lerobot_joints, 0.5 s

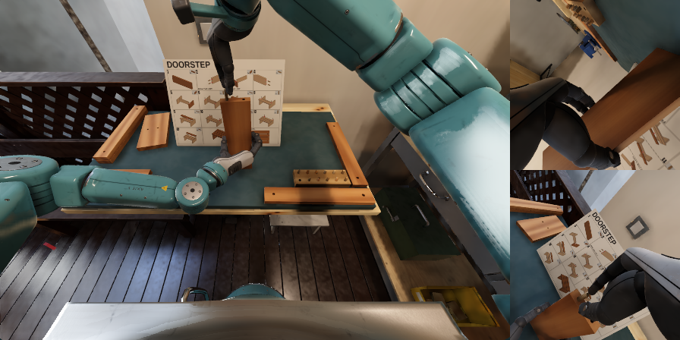R joints 100 3 -63 81 61 -93 46, 521 63 329, 0 0 -100, 91 42 0, 7, tips 15 31 125, 15 63 126, 7 43 74. L joints 76 37 -105 121 -38 -58 17, 526 48 165, 100 8 1, -8 100 0, 68, tips 15 -5 125, 20 -88 125, 3 -89 125. Torso joints 334. Base. Head 0 52. Camera 134 0 508, 62 0 -78, 0 -100 0
{"right_j1.pos": 100.5, "right_j2.pos": 3.2, "right_j3.pos": -63.1, "right_j4.pos": 81.3, "right_j5.pos": 60.9, "right_j6.pos": -93.3, "right_j7.pos": 46.3, "right_grip.pos": 7, "right_thumb_x.pos": 15.3, "right_thumb_y.pos": 30.9, "right_thumb_z.pos": 124.6, "right_index_x.pos": 15.1, "right_index_y.pos": 62.9, "right_index_z.pos": 126.0, "right_middle_x.pos": 6.6, "right_middle_y.pos": 43.2, "right_middle_z.pos": 74.5, "left_j1.pos": 75.5, "left_j2.pos": 37.4, "left_j3.pos": -105.3, "left_j4.pos": 120.8, "left_j5.pos": -38.5, "left_j6.pos": -58.4, "left_j7.pos": 16.8, "left_grip.pos": 71, "left_thumb_x.pos": 14.6, "left_thumb_y.pos": -5.4, "left_thumb_z.pos": 124.6, "left_index_x.pos": 20.1, "left_index_y.pos": -88.4, "left_index_z.pos": 125.3, "left_middle_x.pos": 2.7, "left_middle_y.pos": -89.0, "left_middle_z.pos": 125.1, "t1.pos": 333.8, "forward.pos": 0.0, "left.pos": 0.0, "turn_left.pos": 0.0, "pan.pos": -0.1, "tilt.pos": 51.5}

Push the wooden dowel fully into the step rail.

{"right_j1.pos": 97.9, "right_j2.pos": 4.9, "right_j3.pos": -63.9, "right_j4.pos": 85.6, "right_j5.pos": 59.7, "right_j6.pos": -93.2, "right_j7.pos": 48.4, "right_grip.pos": 7, "right_thumb_x.pos": 15.4, "right_thumb_y.pos": 30.5, "right_thumb_z.pos": 124.6, "right_index_x.pos": 14.8, "right_index_y.pos": 62.8, "right_index_z.pos": 125.9, "right_middle_x.pos": 6.6, "right_middle_y.pos": 43.1, "right_middle_z.pos": 74.2, "left_j1.pos": 75.4, "left_j2.pos": 37.4, "left_j3.pos": -105.4, "left_j4.pos": 120.4, "left_j5.pos": -38.4, "left_j6.pos": -58.2, "left_j7.pos": 17.2, "left_grip.pos": 56, "left_thumb_x.pos": 20.0, "left_thumb_y.pos": -50.3, "left_thumb_z.pos": 114.7, "left_index_x.pos": 20.1, "left_index_y.pos": -57.6, "left_index_z.pos": 121.3, "left_middle_x.pos": 4.2, "left_middle_y.pos": -72.4, "left_middle_z.pos": 123.0, "t1.pos": 333.5, "forward.pos": 0.0, "left.pos": 0.0, "turn_left.pos": 0.0, "pan.pos": 0.0, "tilt.pos": 51.4}
